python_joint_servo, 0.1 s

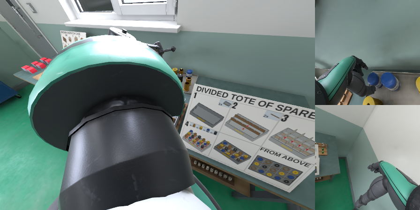R joints 10 124 32 102 117 -79 28, 418 -310 527, 0 0 -100, 100 0 0, 96, tips 15 -12 123, 21 106 124, 4 106 125, -13 107 122, -28 104 102. L joints 44 90 -71 54 58 -37 74, 315 859 82, 3 18 -98, -18 -97 -18, 37, tips 15 -11 124, 15 -82 125, 6 -44 75, -10 -40 66, -21 -39 60. Torso joints 281. Base. Head 71 48. Camera 62 74 532, 15 63 -76, 94 -33 -8
right.servo_j([0.171, 2.163, 0.553, 1.787, 2.035, -1.383, 0.488])
right.gripper.move(0.096)
right.move_thumb(0.015, -0.012, 0.123)
right.move_index(0.021, 0.106, 0.124)
right.move_middle(0.004, 0.106, 0.125)
right.move_ring(-0.013, 0.107, 0.122)
right.move_little(-0.028, 0.104, 0.102)
left.servo_j([0.773, 1.566, -1.230, 0.950, 1.007, -0.650, 1.299])
left.gripper.move(0.037)
left.move_thumb(0.015, -0.011, 0.124)
left.move_index(0.015, -0.082, 0.125)
left.move_middle(0.006, -0.044, 0.075)
left.move_ring(-0.010, -0.040, 0.066)
left.move_little(-0.021, -0.039, 0.060)
torso.move(0.281)
base.move(0.000, 0.000, 0.000)
head.move(1.234, 0.844)

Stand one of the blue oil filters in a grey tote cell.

left.servo_j([0.753, 1.524, -1.243, 0.907, 0.995, -0.619, 1.324])
left.move_thumb(0.016, -0.011, 0.124)
left.move_middle(0.006, -0.044, 0.074)
left.move_ring(-0.010, -0.041, 0.066)
left.move_little(-0.021, -0.039, 0.059)
